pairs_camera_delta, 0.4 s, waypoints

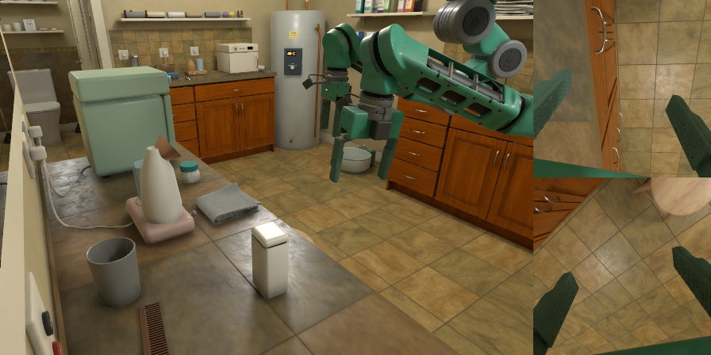R 191 -147 1057, -5 94 33, -14 -34 93, 104. L 194 -8 740, -8 89 45, 96 -5 28, 104. Base. Camera 459, -1 -91 -40

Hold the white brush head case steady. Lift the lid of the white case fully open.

R: position x=-3 y=+16 z=-19 rotation rx=-1.1 ry=-2.0 rz=+2.3 | L: position x=-8 y=+0 z=-7 rotation rx=+0.4 ry=-5.0 rz=-1.2 | base forward=+0 left=+0 turn_left=+0.0
